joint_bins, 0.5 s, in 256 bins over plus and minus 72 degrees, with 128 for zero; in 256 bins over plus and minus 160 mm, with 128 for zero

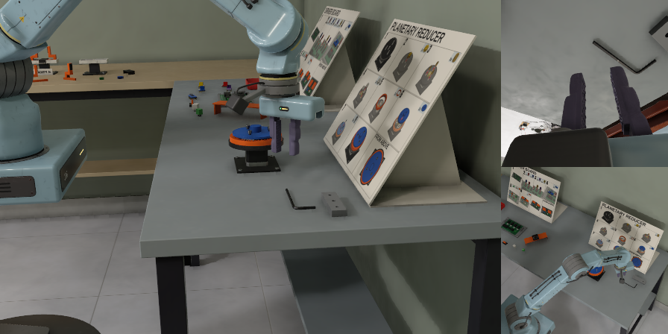R joints 35 47 13 80 -29 63 -84, 598 -274 80, 0 0 -100, 75 -66 0, 24. Torso joints 416. Camera 469 -1267 349, 8 95 -29, 100 -9 -2

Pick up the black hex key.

142 142 139 111 113 135 60 86 128
